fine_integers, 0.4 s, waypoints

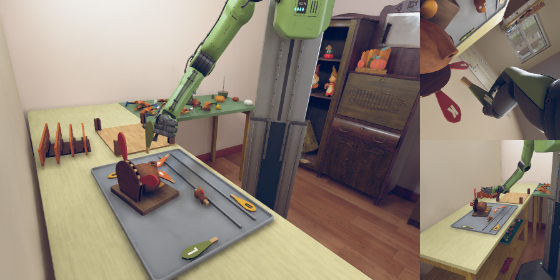R 389 -440 236, 89 -33 32, 37 92 -9, 17, tips 14 25 124, 15 68 125, 6 45 62, -10 43 56. Base. Camera 1057 -160 495, -92 -13 -37, -16 98 6
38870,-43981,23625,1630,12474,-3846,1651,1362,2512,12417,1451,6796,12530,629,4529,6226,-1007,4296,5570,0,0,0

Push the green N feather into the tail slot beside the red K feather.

45113,-45621,24047,1657,12363,-5517,153,1590,5003,11624,1843,4325,11657,630,4449,6294,-1003,4217,5644,1,0,-2
